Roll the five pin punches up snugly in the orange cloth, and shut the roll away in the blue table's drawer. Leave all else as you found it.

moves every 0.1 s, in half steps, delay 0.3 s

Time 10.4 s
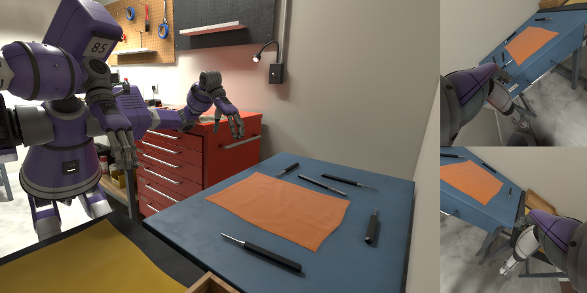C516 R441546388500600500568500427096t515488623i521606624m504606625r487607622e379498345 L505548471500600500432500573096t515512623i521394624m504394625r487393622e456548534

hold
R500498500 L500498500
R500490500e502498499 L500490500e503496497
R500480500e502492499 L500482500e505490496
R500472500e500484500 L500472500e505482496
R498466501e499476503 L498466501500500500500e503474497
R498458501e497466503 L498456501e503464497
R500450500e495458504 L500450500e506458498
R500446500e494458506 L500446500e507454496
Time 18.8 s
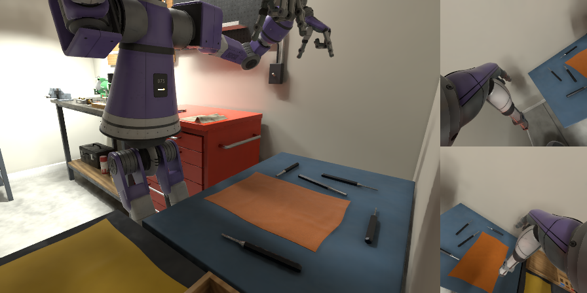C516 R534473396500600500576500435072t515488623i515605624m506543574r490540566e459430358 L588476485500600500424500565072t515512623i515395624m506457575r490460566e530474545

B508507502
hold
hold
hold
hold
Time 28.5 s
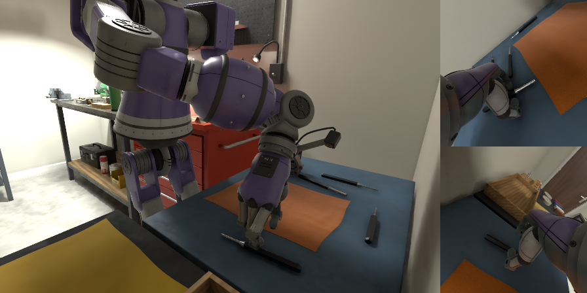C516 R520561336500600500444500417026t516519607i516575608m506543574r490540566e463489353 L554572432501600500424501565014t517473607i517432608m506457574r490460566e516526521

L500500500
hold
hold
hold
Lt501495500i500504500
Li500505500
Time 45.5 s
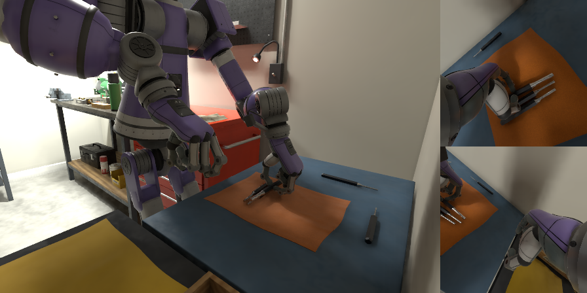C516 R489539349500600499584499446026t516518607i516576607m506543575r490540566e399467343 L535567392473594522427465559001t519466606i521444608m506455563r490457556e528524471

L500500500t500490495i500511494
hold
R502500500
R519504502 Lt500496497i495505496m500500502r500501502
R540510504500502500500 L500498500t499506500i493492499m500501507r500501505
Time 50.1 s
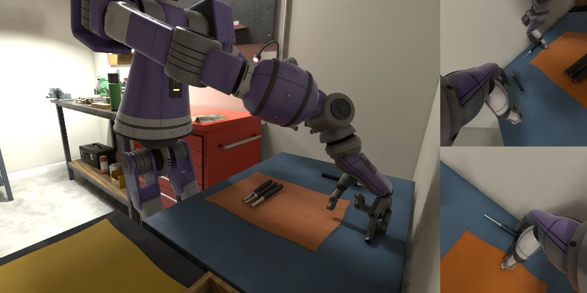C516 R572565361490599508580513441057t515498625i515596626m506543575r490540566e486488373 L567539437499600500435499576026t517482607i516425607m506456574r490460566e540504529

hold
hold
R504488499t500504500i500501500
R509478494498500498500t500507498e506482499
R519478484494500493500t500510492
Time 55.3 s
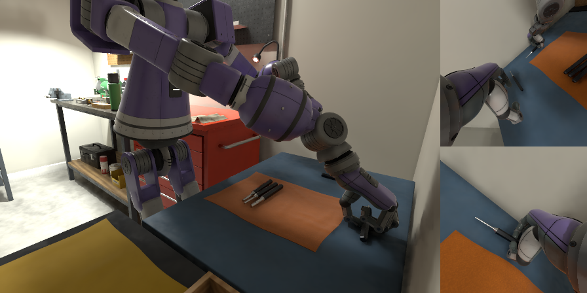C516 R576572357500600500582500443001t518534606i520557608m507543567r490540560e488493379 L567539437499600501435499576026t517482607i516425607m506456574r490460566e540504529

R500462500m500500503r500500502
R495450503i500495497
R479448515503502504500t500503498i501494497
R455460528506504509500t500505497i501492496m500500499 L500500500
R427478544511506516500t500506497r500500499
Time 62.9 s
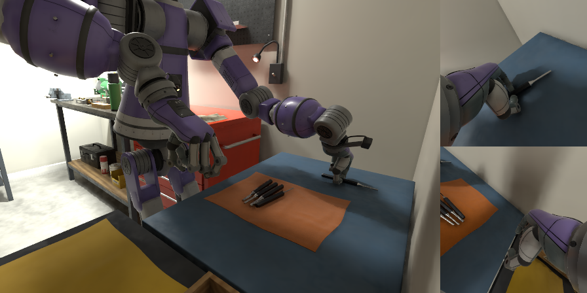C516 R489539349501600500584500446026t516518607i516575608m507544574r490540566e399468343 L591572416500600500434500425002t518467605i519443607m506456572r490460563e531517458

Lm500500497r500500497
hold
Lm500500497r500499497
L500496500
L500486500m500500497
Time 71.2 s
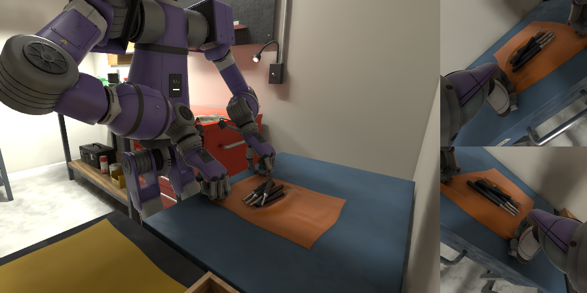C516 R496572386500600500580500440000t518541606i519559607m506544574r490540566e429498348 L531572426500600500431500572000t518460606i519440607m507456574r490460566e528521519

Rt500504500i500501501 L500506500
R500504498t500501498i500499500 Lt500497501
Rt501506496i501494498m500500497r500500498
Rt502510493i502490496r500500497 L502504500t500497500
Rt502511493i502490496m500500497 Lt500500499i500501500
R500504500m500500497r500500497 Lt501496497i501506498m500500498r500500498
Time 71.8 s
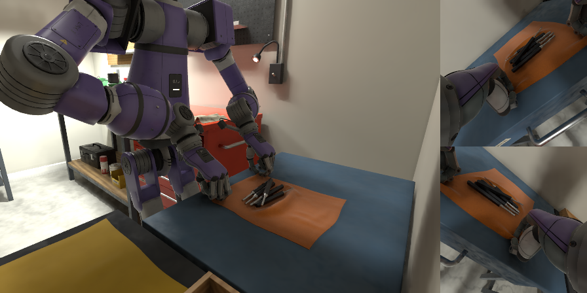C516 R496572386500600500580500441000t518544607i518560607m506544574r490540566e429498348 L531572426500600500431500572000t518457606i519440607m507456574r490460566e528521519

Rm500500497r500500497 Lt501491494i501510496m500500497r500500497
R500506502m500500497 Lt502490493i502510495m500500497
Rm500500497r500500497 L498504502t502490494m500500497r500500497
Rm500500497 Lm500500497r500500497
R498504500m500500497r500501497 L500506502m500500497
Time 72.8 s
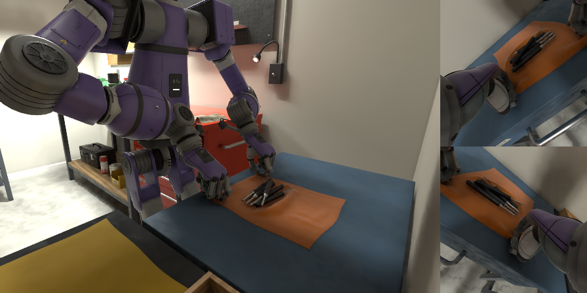C516 R497572386501600500580500440000t519544606i520558606m507544565r490541557e428498348 L531572426500600500431500572000t518454605i520441606m507456568r490460560e528521519

Rr500501499 Lm500499498r500499499
Lr500499499
Lr500499499
R500504500 L500504502r500499499
R504494497 L506494499
R509482494 L511482492
R514470489 L516468487
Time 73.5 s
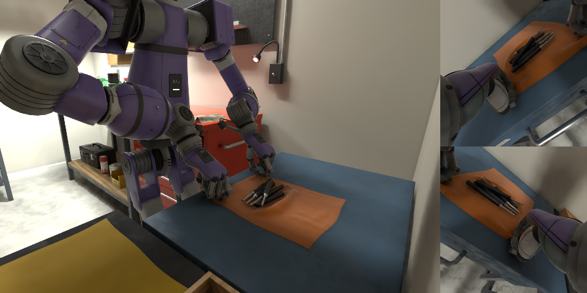C516 R497572386501600500580500440000t519544606i520558606m507545563r490543556e429498348 L531572426500600500431500572000t517454605i519441606m507455563r490457556e528521519

R516464487 L513462483502500500500
R514466487 L511466485
R511474492 L508476490
R505486495500498502500 L507486494
hold
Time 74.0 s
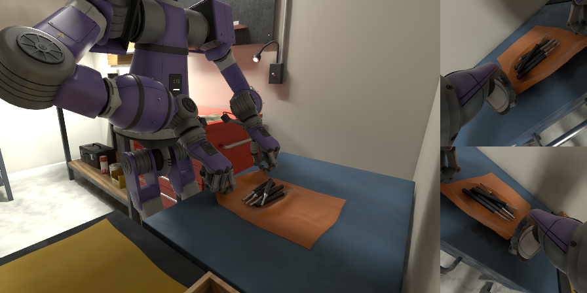C516 R499566384500600500580500441000t519544606i520558606m507545563r490543556e429495346 L534566423500600501431499572000t517454605i518441606m507455563r490457556e530520516

R500500500500500500500
hold
hold
R512492489 L510492490
R526482478e512482491 L524484479
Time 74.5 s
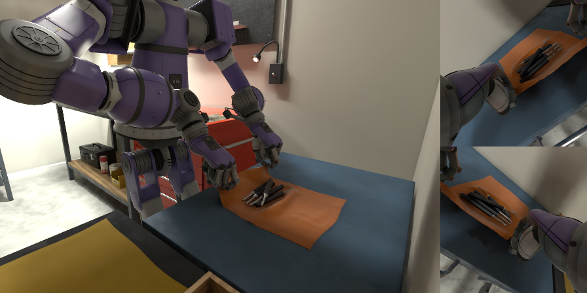C516 R500563383500600500581500441000t519544606i520558606m507545563r490543556e429493345 L535563422500600501431499572000t517454605i518441606m507455563r490457556e531520514

R541474463e518472488 L539474463498500500500
R550472455e522472489 L550472455
R559480449e523476493 L557480449
R559496449e526486497 L557498449
R555512452e527494501 L555512452
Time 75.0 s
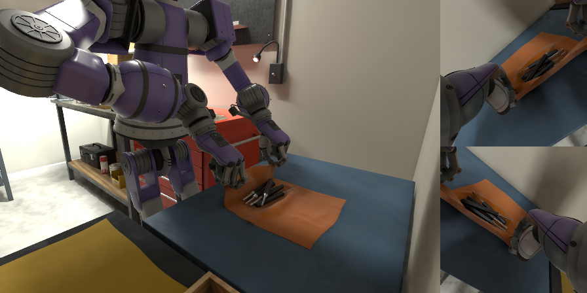C516 R506559377500600500581500441000t519544606i520558606m507545563r490543556e431490344 L541559417500600500431500572000t517454605i518441606m507455563r490457556e534520510

R545526460e524504505 L547524460
R536532468e522510508 L536532468
R528536476498500498500 L528536476
R521538481 L521538481
R515532485 L516532487
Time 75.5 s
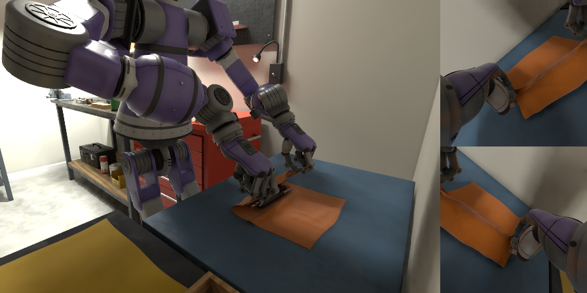C516 R520561366499600500581501441000t519544606i520558607m507545563r490543556e438487343 L554561405499600500431499572000t517454605i518441606m507455563r490457556e538519499

R508528490 L509530492
R505524495 L505526497
R502514498 L502514498
L500506500
R500502500 L500502500
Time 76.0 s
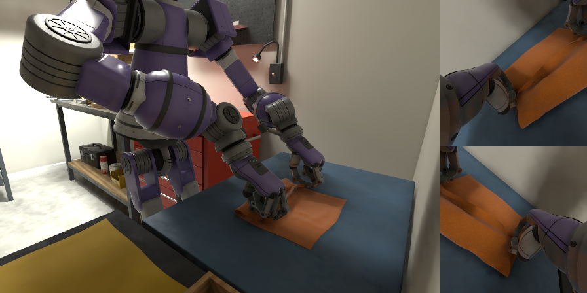C516 R524570362500600499581500441000t519544606i520558607m507545563r490543556e441491346 L558570401500600500431500572000t517454605i518441606m507455563r490457556e537521494

hold
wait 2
Rt500508494i500492496m500500501r500500501 Lt501493495i501507497m500500501r500500501
Rt499498498i499499499m500499505r500499504 Lt500503499i500501499m500501505r500502504
Rt499487501i498507501m500499509r500499505 Lt500515502i499493501m500501509r500503507
Rt499482502i498510502m500501508r500497507 Lt500519502i499490501m500499507r500501506
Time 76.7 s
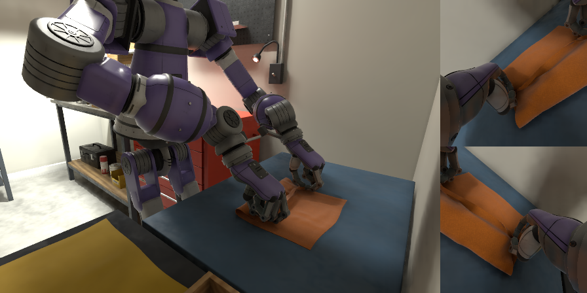C516 R524571362500600499581500441000t519544606i520558607m507545563r490543556e442492346 L558571401500600500431500572000t517454605i518441606m507455563r490457556e537521494

Rt500484502i499510501m500500507r500498507 Lt500517503i499491502m500500502r500501506
Ri500504501r500499505 Lt500509501m500500504r500500504
Rt500498499i500501500 Lt500502499
Lt500500499
R499494496 L503494504
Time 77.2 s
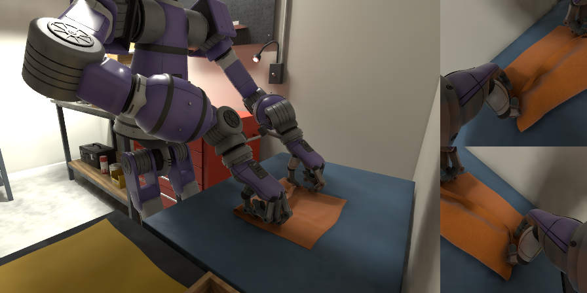C516 R524571362500600499581500441015t517526607i517568608m507544573r490540565e442492346 L559571401500600500431500572014t517473607i517432608m507456571r490460564e537521494

R494484489 L510484508
R492476483 L516476509
R494472479 L520472506
R510468471e500472488 L532468495
R532462457e514468491 L548462476
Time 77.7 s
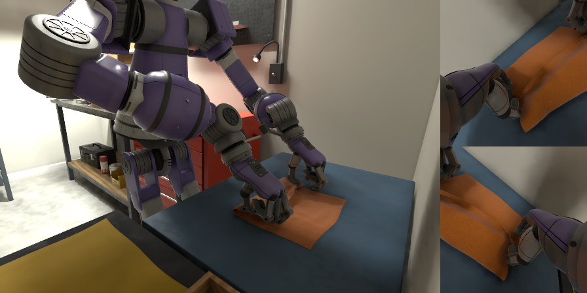C516 R524569360500600499581500441015t517526606i517568608m507544574r490540566e441491346 L560569402500600500431500572015t517474607i517432608m507456575r490459566e537520495

R557472449e536476499 L559472451
R578494453e560492512 L558494427
R578510463 L546510425
R562508475 L531510442
R536506486 L517506466
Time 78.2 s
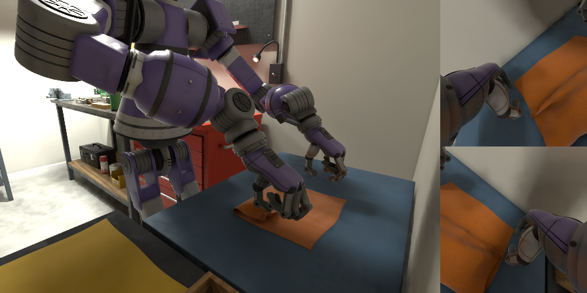C516 R531561350500600499581500441015t517526606i517568608m507544574r490540566e442485343 L571562396500600500431500572015t517474607i517432608m507456575r490459566e542516490

R513504495
hold
hold
R500500502
hold
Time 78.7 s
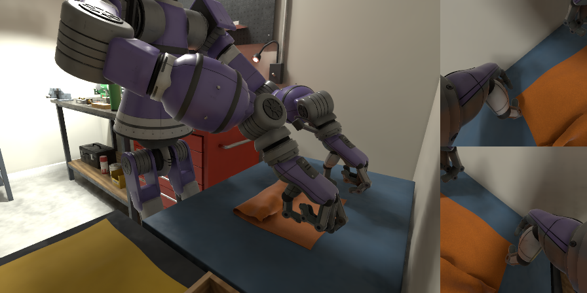C516 R542563346500600500581500441015t517526606i517568608m507544574r490540566e454486347 L576563385500600500431500572015t517474607i517431608m507456575r490459566e543514476

R500502500 L500504500
R502514498 L504516499
R503528493 L506528501
R503534495 L506534501
R501528496 L504528499
R500524498 L500526500
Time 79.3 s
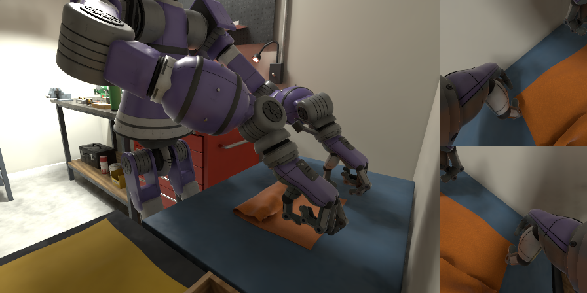C516 R542565346500600499581500441015t517526606i517568608m507544574r490540566e454487347 L577565385500600500431500572015t517474607i517431608m507456575r490459566e542514476

R500520498 L500520500e500500500
R500514502 L500514500
hold
hold
hold
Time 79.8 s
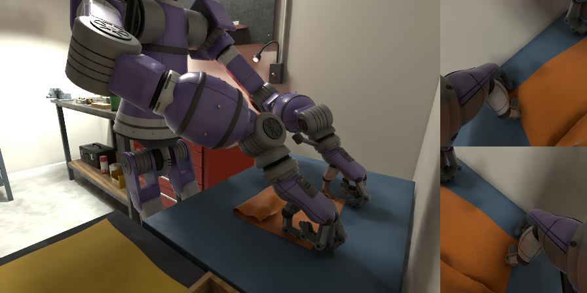C516 R543572345500600499581500441015t517526606i517568608m507544574r490540566e455491350 L578572385500600500431500572015t517474606i517432608m507456575r490459566e541516475

Rt500505500i500495500 Lt500495500i500505500
hold
Ri501495500 Li500505500
Ri501495500 Li500505500
R500502498i501495500 Li500505500
R500504498t500502500i500495500 L500504502t500498500i500505500
Rt500503500i500495500 L500506502t500497500i500505500
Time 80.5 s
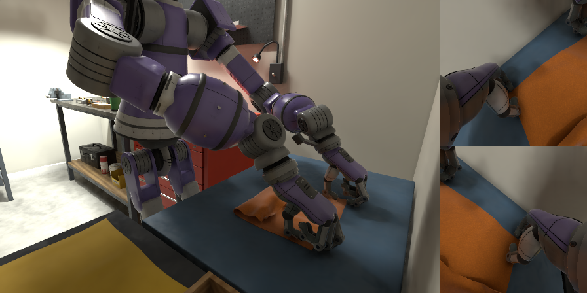C516 R543572345500600499581500441009t517530606i518563608m507544574r490540566e455491350 L578572385500600500431500572009t517470606i518436608m507456575r490459566e541515475

R500506500t500504500i500495500 Lt500496500i500505500
Rt500504500i500495500 Li500505500
Ri500495500 Lt500497500i500505500
Rt500503500 Lt500497500
Rt500503501i500496500 L498508502t500497501i500504500
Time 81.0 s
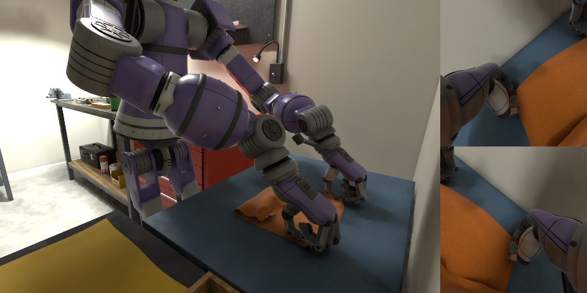C516 R543572345500600499581499441002t517533606i519556608m507544574r490540566e455491350 L578572385500600500431500572002t517467606i519444608m507456575r490459566e541515475

Rt500503501i500496500 Lt500496501i501504500
Rt501504500i501496499 L498508502t500499500i501504499
Rt501500500i500499500 L500508502t500501500i501505499
Rt501505497i501495497m500500499r500500499 Lt501496498i501504497m500500499
Rt501509495i502491494m500500497r500500497 L498506502t501491496i501508495m500500497r500500497
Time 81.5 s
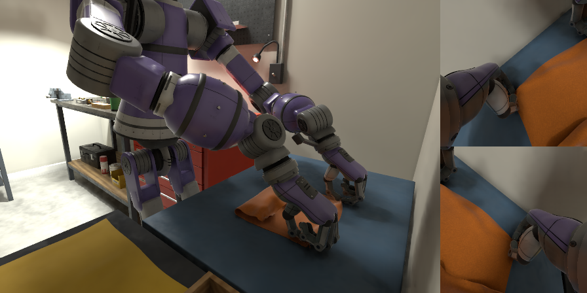C516 R543572345500600499581499441000t517537607i519553609m507544574r490540566e455491350 L578572385500600499431501572000t517463607i519448608m507456575r490459566e541515475

R498504500t502513493i503488492 Lt502487494i502510493
Rm500500497r500500497 Lm500500497r500500497
Ri502489494m500500497r500500497 Lm500500497r500500497
Rt501511494m500500497 Lm500500497
Rm500500497r500500497 L500504502m500500497r500500497
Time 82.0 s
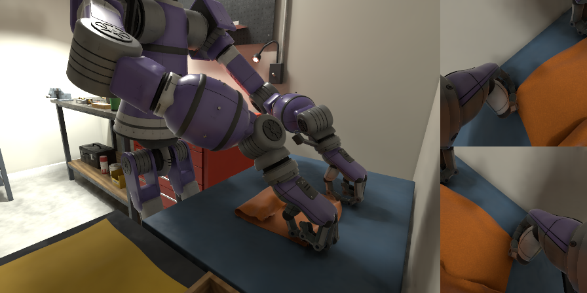C516 R543572345500600499581500441000t518538606i519552607m507544572r490540563e455491350 L578572385500600500431500572000t518462605i520449607m507456572r490459563e541515475

Rm500500497 Lm500500497r500499497
R497498505m500500497r500501497 L497498505m500500497
R490486510m500500497 L490486510m500500497r500499497
R483472516502500500500m500500497r500501498 L482474514m500500497r500499498
R480464521i502489493r500501498 L477464517i502510494m500500497
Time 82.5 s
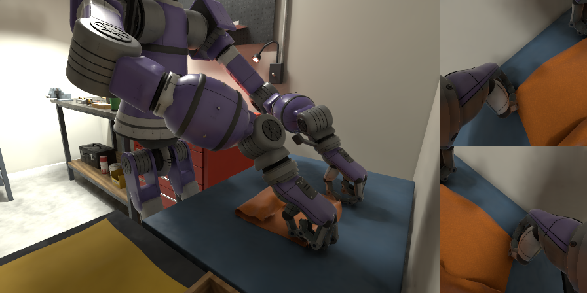C516 R543572345500600499581500441000t518538606i520552607m507544567r490540559e455491350 L577572385500600500431500572000t517462605i519449607m507456567r490459559e541515475

R480466521m500501498 L477466517m500499498r500499499
R483474518r500501499 L482474514
R490484512r500501500 L488484509i502511493
R495494505 Lt502489494
hold
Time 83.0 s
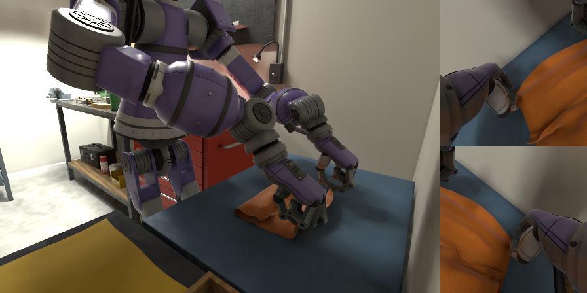C516 R538565349500600500581500441000t517538606i519551607m507545563r490542556e450488347 L573565389500600500431500572000t517462606i520449607m507455563r490457556e542516481

hold
hold
R490490510 L488490509
R474478522 L474478522
R457466538e468482484 L457466538
R443462549e462482483 L443464551
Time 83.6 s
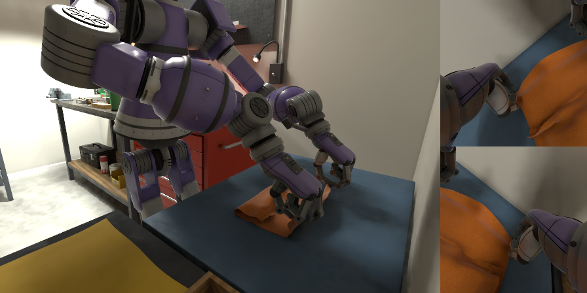C516 R537563350500600500581500441000t517538606i519551607m507545563r490543556e449488346 L572563390500600500431500572000t517462606i520450607m507455563r490457556e542516482

R433468559e456488487 L431468559
R428484564e458500492 L428482564
R428502564e463510499 L427502562
R431518559e468520503 L431520559
R438532554e475526507 L438534554
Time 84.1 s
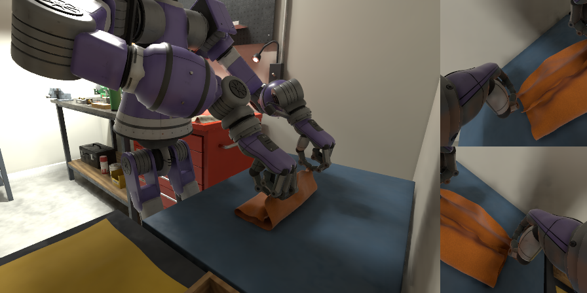C516 R526555360501600500581499441000t517538606i519551607m507545563r490543556e440484343 L560556400500600499431501572000t517462606i520450607m507455563r490457556e541517493

R450544545 L450542545
R461546537 L458544535
R469544529 L469544527
R476538521 L477538519
R484530513 L484532513e490502512
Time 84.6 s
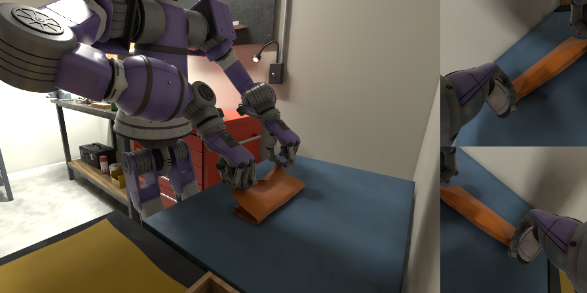C516 R509560375500600500581500441000t517538606i519551607m507545563r490543556e433490344 L544560414500600500431500572000t517462606i520450607m507455563r490457556e535520507

R489526508 L489526508e493500508
R491524506 L491524508e493502506
L495514505e495502503
R498506502 Le498502500
L500500500
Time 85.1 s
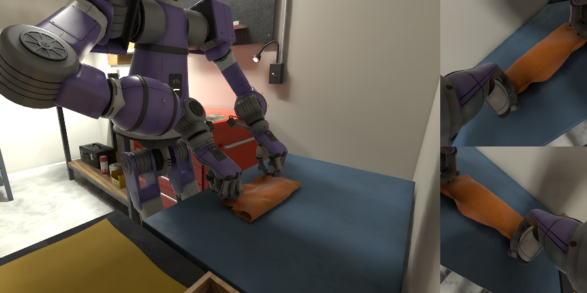C516 R504569380500600500581500441000t517538606i519551607m507545563r490543556e431495346 L538569419500600500431500572000t517462606i520450607m507455563r490457556e531521512

hold
Lt502488494
Rt501508495i501493495m500500501r500500501 Lt501492495i501507495m500501501r500500501
Rt501499500i500504499m500500502r500498505 Lt500501500i499496499m499501505r500501505
Rt500490500i498514500m499500508r500499505 Lt500510500i498485500m499501510r500502508
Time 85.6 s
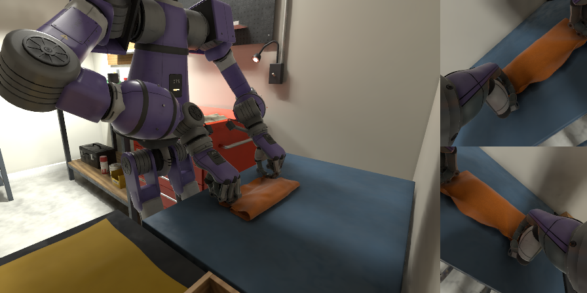C516 R503571380500600500581500441000t517538606i519551607m507545563r490543556e430496347 L537571419500600500431500572000t517462606i520450607m507455563r490457556e530522513

Rt500487502i495517501m499500508r500498507 Lt500513502i498483501r500500507
Rt499489502i497513501r500499506 Li498486501m500501504r500501505
Rt500495500i498505500m500499505 Lt500505500i499495500m500500503r500501503
Rt500499499 Li499499500
Lt500500499
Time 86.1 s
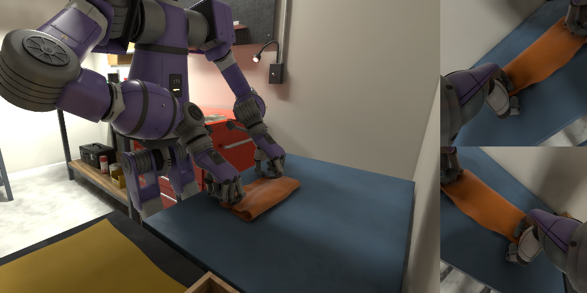C516 R503571380500600500581500441012t518528607i519566608m506545570r490541563e431496347 L537571419500600500431500572011t517472607i518434608m506456572r490458564e530522513

R495492495 L505492505
R490482490 L510482510
R490474484 L515474511
R494472483 L516472509
R501462475e489466486 L527460503
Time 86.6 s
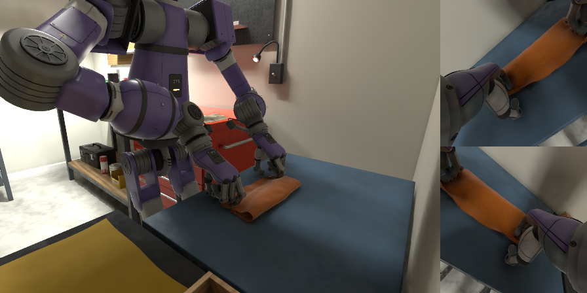C516 R502570380500600500581500441016t518526606i517568607m506544574r490540566e430496347 L538570420500600500431500572015t518474606i517432608m506456574r490460566e531521513

R511450465e492458481 L536450495
R515448464 L537448490
R512460471 L529462492
R507474484 L517474494
R503490493
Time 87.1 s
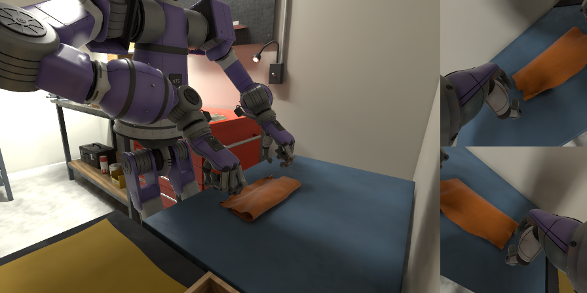C516 R503560373500600500581500441016t518526606i517568607m506544574r490540566e426489343 L544560421500600500431500572015t517474606i517432608m506456574r490460566e535517514

L502498500
hold
hold
hold
B499499500
B492495500
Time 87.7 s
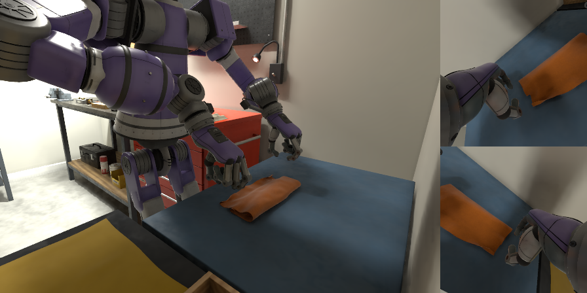C516 R504556370500600500581500441016t518526606i517568607m506544574r490540566e425485342 L548556420500600500431500572015t517474606i517432608m506456574r490460566e539515513

B481489500
B469482499
B459475499
B452471499
B446468499
L498500500 B444467498
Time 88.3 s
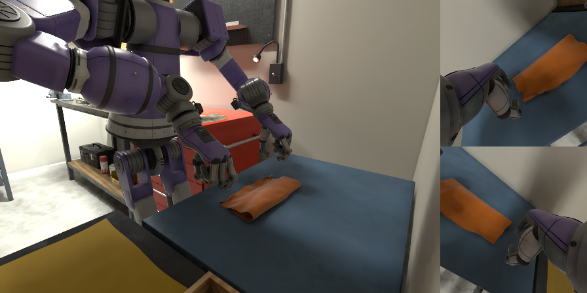C516 R494556372500600500581500441016t518526606i517568607m506544574r490540566e417485343 L538556421499600500431500572015t517474606i517432608m506456574r490460566e531515514

B444466498
B448468499
B454472499
B463478499
B474485499
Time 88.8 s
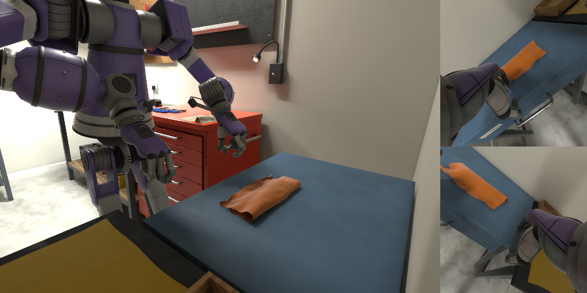C516 R461555376500600500580500440016t518526606i517568607m506544574r490540566e386485348 L505556426500600500431500573015t517474606i517432608m506456574r490460566e500515518

B486492500
hold
hold
hold
hold
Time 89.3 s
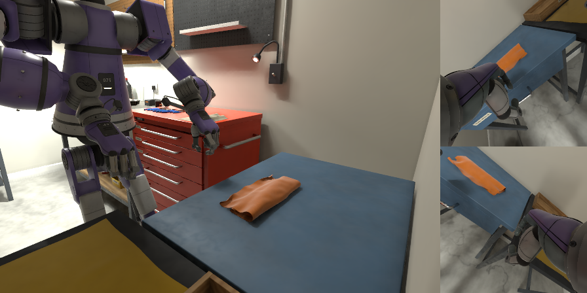C516 R444555379500600500580500440016t518526606i517568607m506544574r490540566e365485351 L488556428500600500432500573015t517474606i517432608m506456574r490460566e480515521

hold
R518498496 L501504506494502493500t500498500i500502500
R543498491 L509512512487502486500i501503499m500500499
R572498484 L515522521477504480500i500502500m501500500
R592496480 L520528528470504474500t500497499i501504499m500500499r500500499
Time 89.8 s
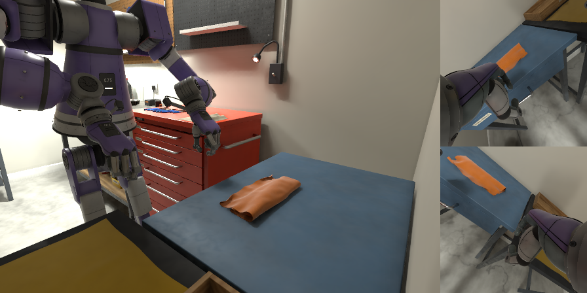C516 R445556379500600500580500440016t518526606i517568607m506544574r490540566e366485351 L488556428500600500432500573015t517474606i517432608m506456574r490460566e480515521

R609494476e586498510 L522534534462506467500t500499500i499500500m500500501r500500501
R617492475e591494515 L522536536460506466500t500498499i500503499m499500500r500500499
R615494475e591494521 L521540532460508468500t500501501i500499501m500500501r500500501
R609496476e584498527 L524544524463508469500e382544532
R597494477e573498527 L521552514473506477500e380558502
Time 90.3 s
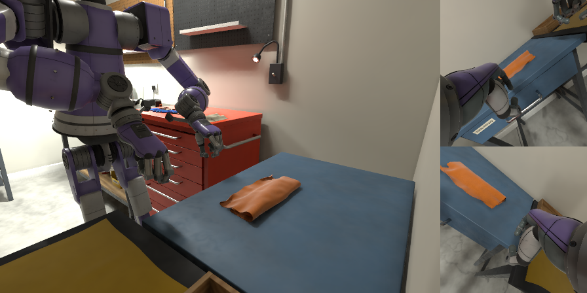C516 R467555374500600500580501440016t518526606i517568607m506544574r490540566e380486352 L494562434521594475438533571010t518471606i518435607m506457574r490460566e473513536

R582496480e563498527 L518556506485502487500e403554476
R572496482 L519550494490500490500e428548460
R574496482 L520554488492500493500e455540452
R582498482 L520566479
R582496482 L523564473
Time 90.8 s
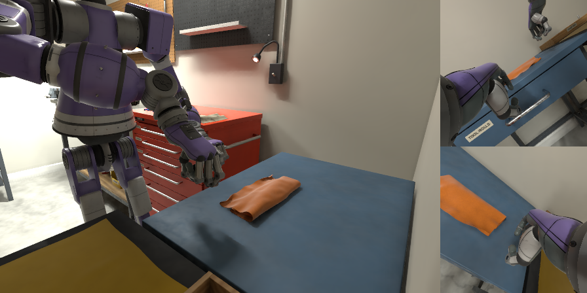C516 R492554368500600501580501440016t518526606i517568607m506544574r490540566e401485359 L500573436537580452451561563011t518472607i518434608m506457575r490460566e449522542

R565498486 L522550477
R539498490 L515536483
R515498495 L509528486
R504498499 L509524486
L511520485
